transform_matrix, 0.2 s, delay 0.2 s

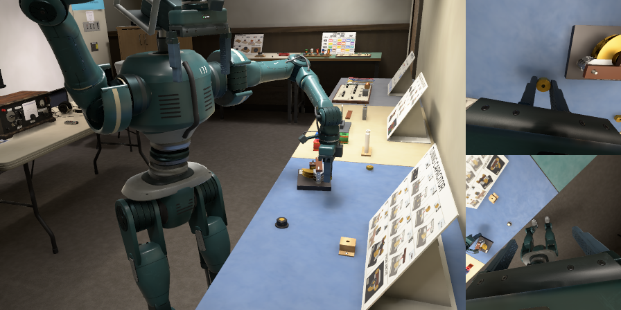R 394 -137 510, 0 0 -100, 0 -100 0, 110. L 300 418 82, 1 -1 -100, -47 88 -1, 26. Base. Camera 1083 -634 631, -73 60 -34, 65 76 -4
right matrix: 1.000 0.000 -0.001 0.394 0.000 -1.000 0.001 -0.137 -0.001 -0.001 -1.000 0.510; gripper: 0.110
left matrix: -0.883 -0.468 0.014 0.300 -0.468 0.883 -0.008 0.418 -0.009 -0.014 -1.000 0.082; gripper: 0.026
base: 0.000 0.000 0.000

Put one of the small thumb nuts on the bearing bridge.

right matrix: 1.000 0.000 0.001 0.393 0.000 -1.000 0.000 -0.137 0.001 0.000 -1.000 0.510
left matrix: -0.481 -0.877 0.010 0.233 -0.877 0.481 -0.007 0.443 0.001 -0.012 -1.000 0.103; gripper: 0.000
